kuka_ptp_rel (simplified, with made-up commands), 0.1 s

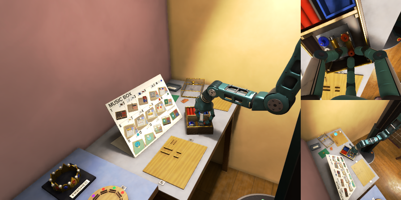R joints 59 7 86 -9 -53 -166, 277 -356 45, 0 0 -100, -34 94 -1, 20, tips 0 -19 152, 16 9 152, -15 9 152. Torso joints 823. Base. Camera 727 496 734, -17 -86 -48, -96 25 -10

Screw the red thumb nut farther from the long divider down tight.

PTP_REL {A1 0.01, A2 -0.06, A3 0.12, A4 0.01, A5 -0.03, A6 -0.02}
GRIP(20.4)
SET_thumb({thumb_x 0.0, thumb_y 1.8, thumb_z 0.2})
SET_index({index_x -2.2, index_y -1.3, index_z -0.1})
SET_middle({middle_x 2.0, middle_y -1.0, middle_z 0.0})
